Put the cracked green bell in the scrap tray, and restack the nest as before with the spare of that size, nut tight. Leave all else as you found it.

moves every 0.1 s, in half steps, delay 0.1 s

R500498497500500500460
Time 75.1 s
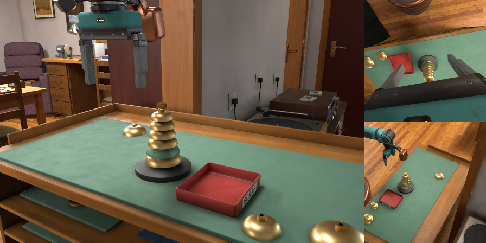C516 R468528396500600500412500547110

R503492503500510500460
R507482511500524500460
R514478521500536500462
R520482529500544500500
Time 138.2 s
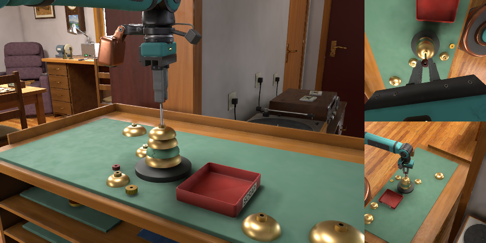C516 R488541427500600500474500404017

R512540593
R514578604
R512602603
R512616593
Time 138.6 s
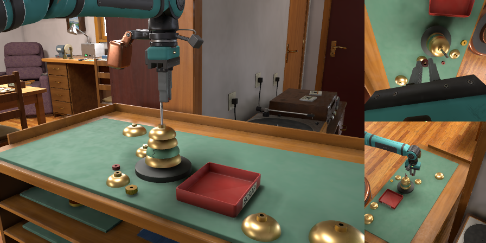C516 R490549443500600499474499404017

R511626581
R507632568
R506634553
R504620537
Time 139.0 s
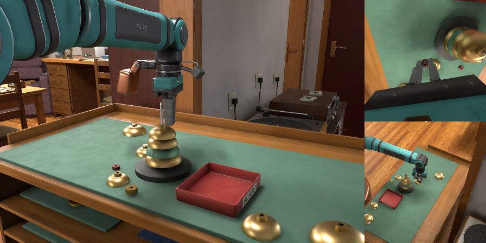C516 R492570455500600499474499404017

R502600520
R501572508
R500548503
R500526500
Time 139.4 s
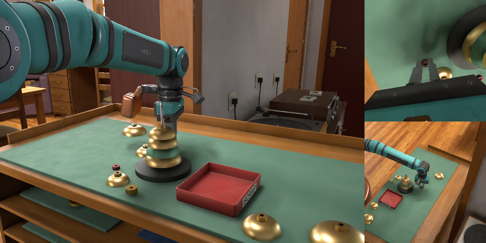C516 R492584458500600500474500404017

hold
hold
hold
R500500497500500500516
hold
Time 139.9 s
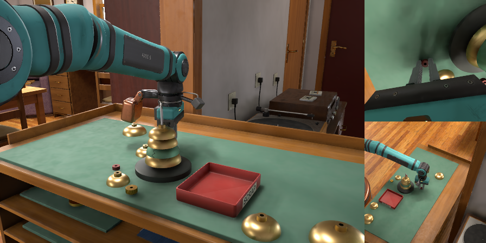C516 R492585458500600500474500404017

hold
hold
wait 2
R500484497
R500468497
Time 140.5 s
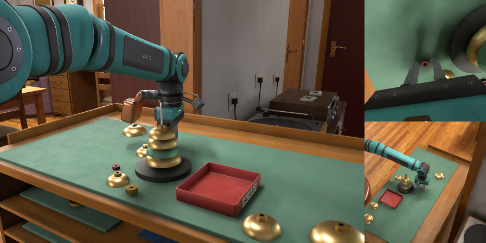C516 R492586458500600500474500404033

R499436494
R499408492
R498386483
R497372472
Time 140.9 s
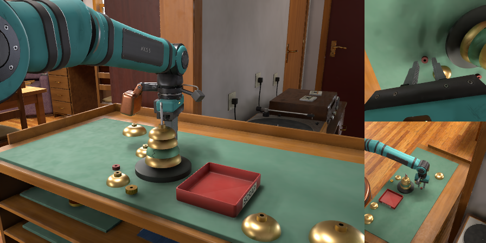C516 R492576458500600500474500404033

R496370458
R493372445
R490380430
R489388419
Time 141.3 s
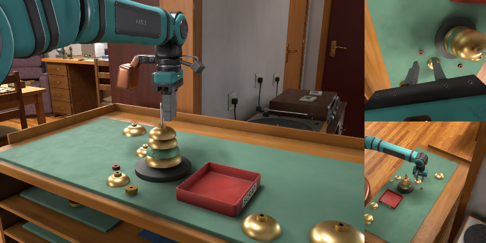C516 R492559452500600500474500403033

R487400405
R486414396
R485440398
R486464406
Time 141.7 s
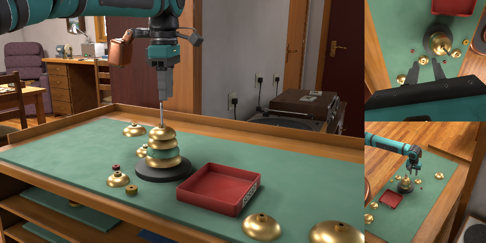C516 R489541437500600500474500403033

R490490433
R494506457
R496510479
R499508489
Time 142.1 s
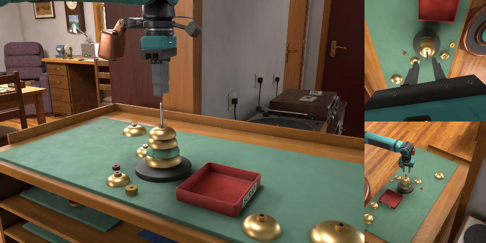C516 R488539427500600500474500403033

hold
hold
hold
R498520499
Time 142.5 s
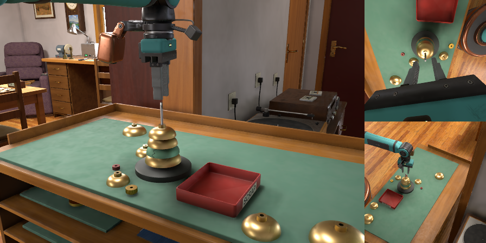C516 R488540426500600500474500404033

R498542499
R498568499
R500582497
R498580496
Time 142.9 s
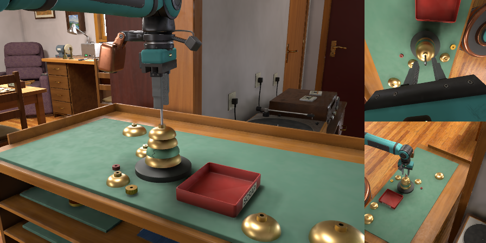C516 R488549426500600500474500404033

R498566496
R498540499
R498520499
hold
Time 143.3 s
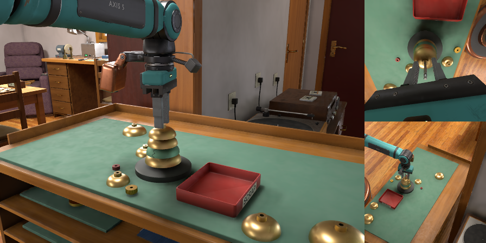C516 R488558426500600500474500404033

hold
hold
hold
R500498497500500500467
hold
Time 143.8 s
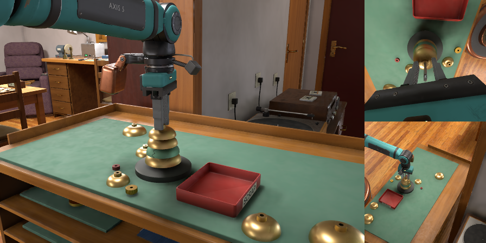C516 R488558426500600500474500404026

hold
hold
hold
hold
R498472499
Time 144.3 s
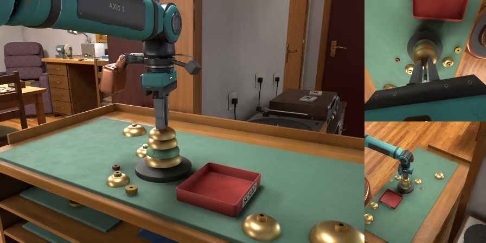C516 R488558426500600500474500404015

R498442499
R500404497
R503380500
R508378509500504500500
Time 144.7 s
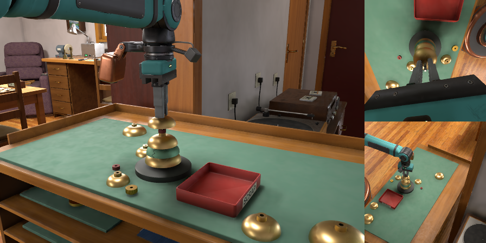C516 R488547426500600500474500404015

R520394524500506500500
R538434549501510498500
R556478571500512500500
R566526584500514500500
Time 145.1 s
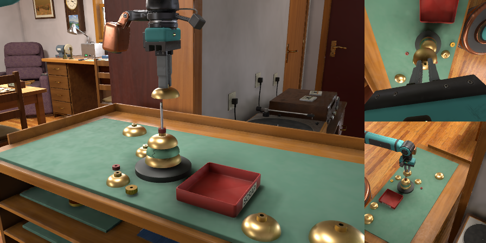C516 R492534432500600500470500405015

R569562587500516500500
R562588579501516498500
R556604571501516498500
R546618561501516498500
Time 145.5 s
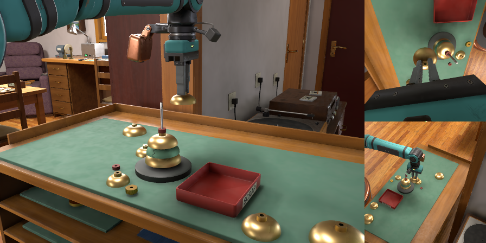C516 R503546445500600500461500408015

R539626550500516500500
R531630538500516500500
R521626528501514498500
R515612517503512500500
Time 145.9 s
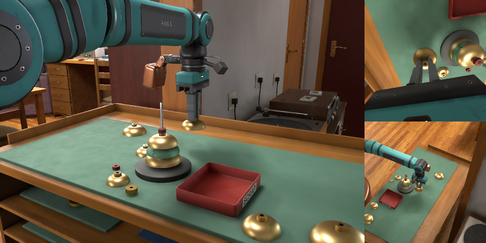C516 R509566452500600499453499411015

R508592509503510500500
R503566503
R500544500
R498524499
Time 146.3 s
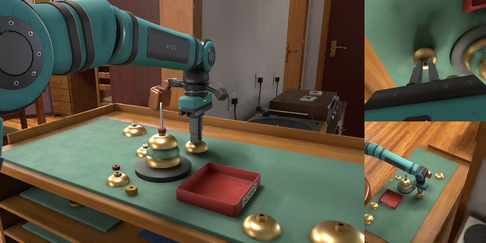C516 R510579454500600500450500414015

R498510499500500500500
hold
R500500497
hold
hold
R498498499
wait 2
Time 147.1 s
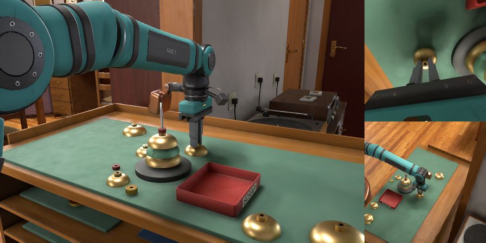C516 R510581454500600500450500413015

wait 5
R500498497500500500517
hold
hold
hold
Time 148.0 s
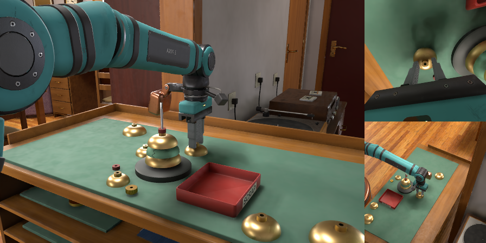C516 R509581454500600500450500413032

R498496499
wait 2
R498486499
R500472497
R497434495500496500500
R493400489500490500500
R485372477500486500500
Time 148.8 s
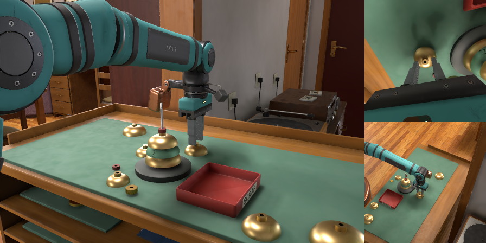C516 R509577454500600500450500413032

R475360464500482500500
R460362447500480500500
R447372432500480500500
R436388414500480500500
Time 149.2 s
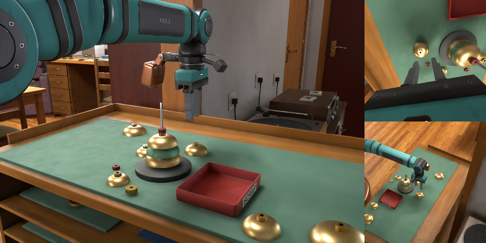C516 R505554448500600500459500409032

R426408404500480500500
R424434403500482500500
R428456408500484500500
R446482427500488500500
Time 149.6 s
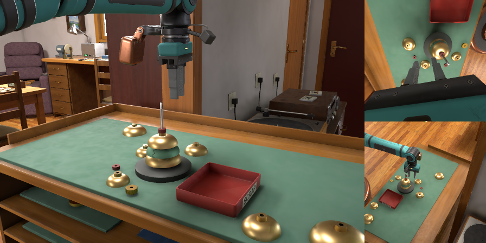C516 R494541434500600501469501405032

R464498450499492502500
R480506471
hold
hold
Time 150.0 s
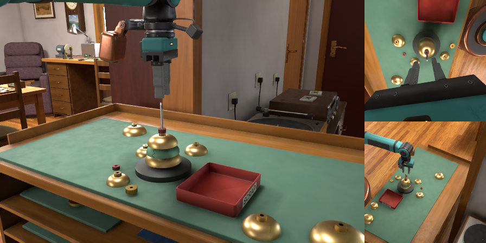C516 R488540426500600500474500404032

hold
hold
R498522496
R497550497
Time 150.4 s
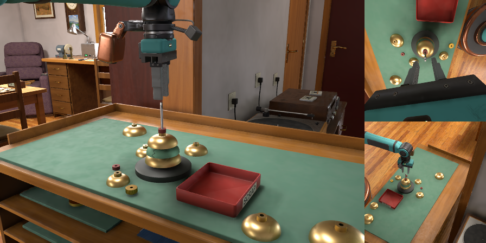C516 R488541426500600500474500404032

R497578497
R498592499
R500590497
R500576497
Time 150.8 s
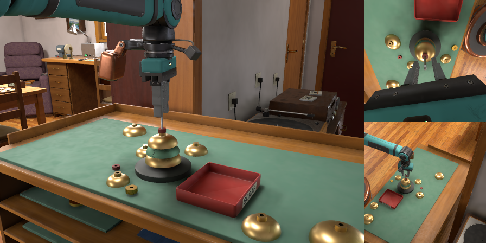C516 R488554426500600500474500404032

R500550497
hold
hold
hold
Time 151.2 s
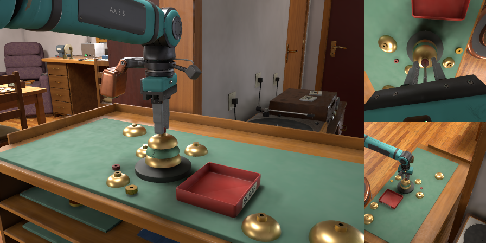C516 R488561426500600500474500404032

hold
R498498499500500500468
hold
hold
hold
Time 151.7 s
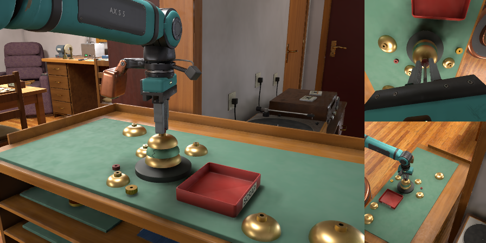C516 R488561426500600500474500404017

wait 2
R500462497
R500426497
R500388497
R501376498
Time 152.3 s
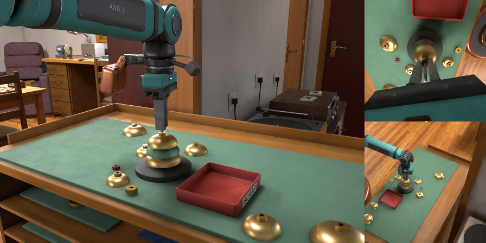C516 R488555426499600500474500404017

R515394504500506500500
R532430511500516500500
R558482521500528500500
R576526531500536500500
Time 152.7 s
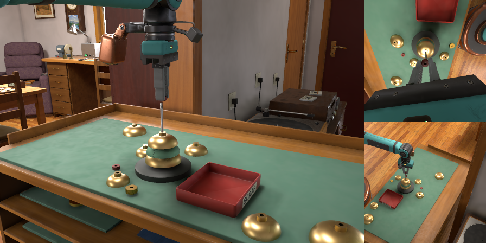C516 R490539427499600500469500405017

R583560534498542499500
R583578534500546497500
R577588529501548498500
R569594525501548498500
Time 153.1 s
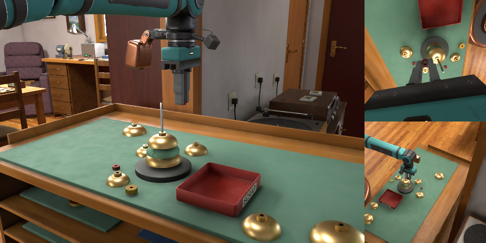C516 R503549432500600499448499414017

R562600522501550498500
R555606521500550500500
R546612519500548500500
R537614515501544498500
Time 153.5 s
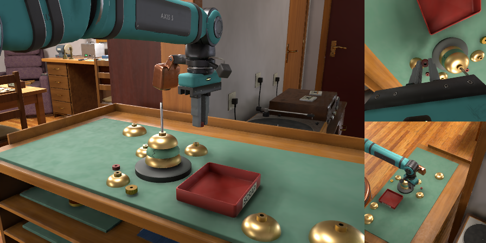C516 R513565436499600500427499432017

R526602509501538498500
R515586504501530498500
R506564502500520500500
R502544501
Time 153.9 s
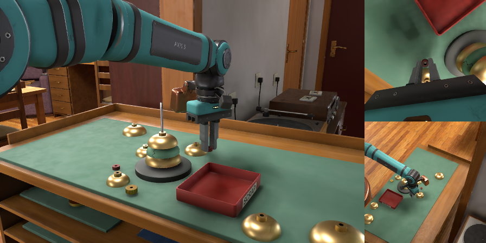C516 R517581438500600500415500448017

R498524499
hold
R498502499
hold
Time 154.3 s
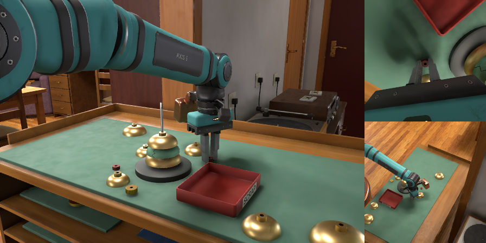C516 R518585438500600500413500450017

hold
R498500499501500498516
hold
hold
R500496497500500500500
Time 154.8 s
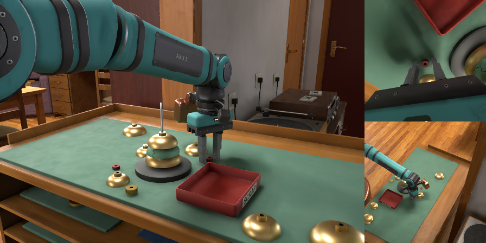C516 R518586438500600500413500450033

hold
hold
hold
R498486499
R498470499500498500500
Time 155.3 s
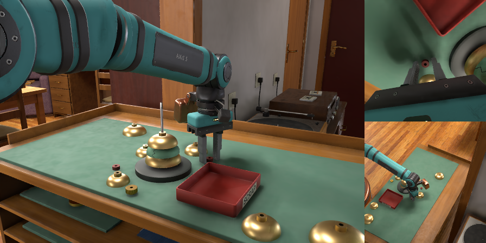C516 R518586438500600500413500450033

R494436498500486500500
R488406496500474500500
R476386488500462500500
R466380485500456500500
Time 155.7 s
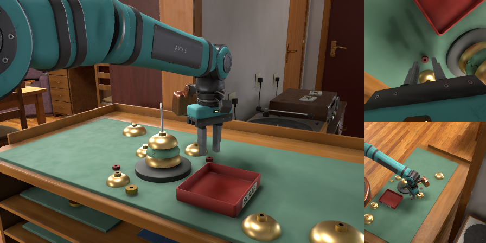C516 R517576438500600500418500443033

R455384479500452500500
R446390477500450500500
R439394474500450500500
R431402470500450500500
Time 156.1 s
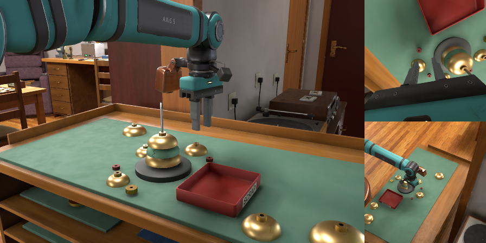C516 R510558435500600500435500424033

R424406467500450500500
R418414464500452500500
R415426462500456500500
R418446464499462502500
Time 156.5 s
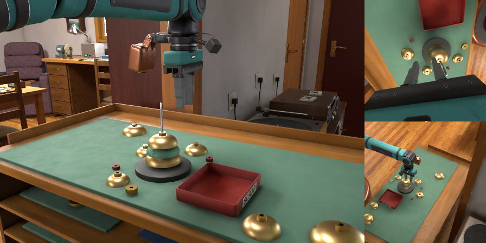C516 R498544430500600500458500409033

R436470471499472502500
R458494482499480502500
R478504490
R489506494
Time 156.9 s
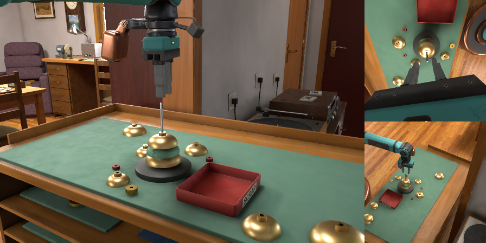C516 R489540426500600500473500404033

hold
hold
hold
hold
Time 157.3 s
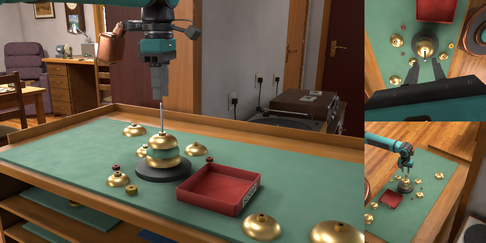C516 R488540426500600500474500404033

R500516497
R500536497
R500560497
R498576499
R498584499
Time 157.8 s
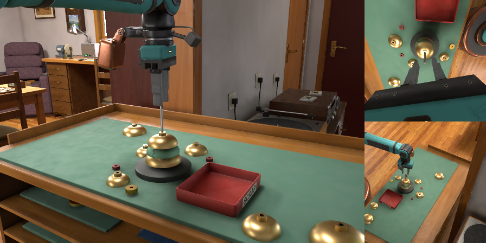C516 R488547426500600500474500404033

R498584499
R498572499
R500556497
R500536497
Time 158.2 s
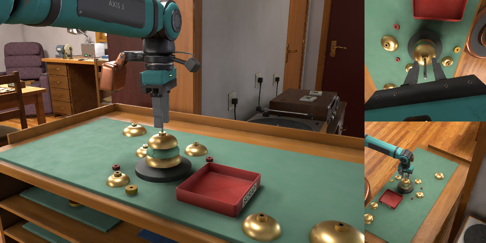C516 R488559426500600499474499404033

hold
hold
hold
hold
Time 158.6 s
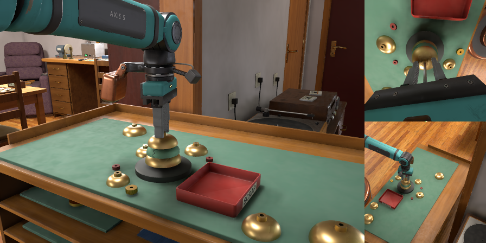C516 R488563426500600500474500404033

R498498499500500500467
hold
hold
hold
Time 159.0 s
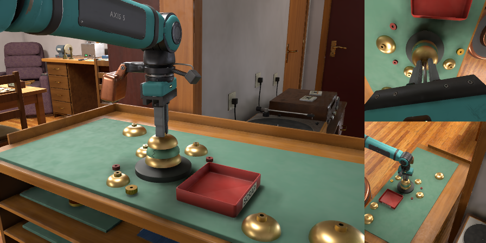C516 R488563426500600500474500404015

hold
hold
R500478497
R500458497
R500428497
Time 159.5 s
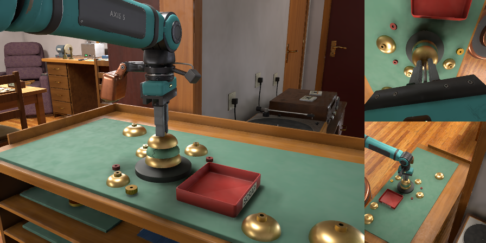C516 R488561426500600500474499404015

R500406497
R501390498
R501384498
R511386499501506498500
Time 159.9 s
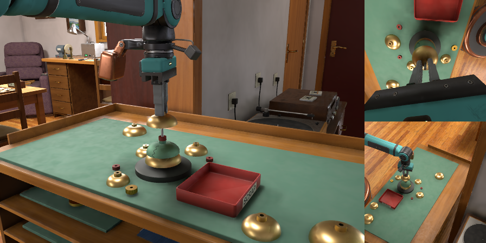C516 R488546426500600500474500404015

R524396499501512498500
R554428500500516500500
R578466502500520500500
R601510502500522500500
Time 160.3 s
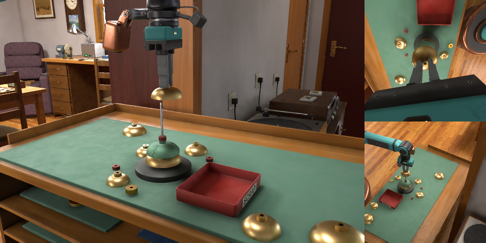C516 R494533426500600500467500406015

R610542501500526500500
R610568501500528500500
R607582502501528498500
R601592502501528498500
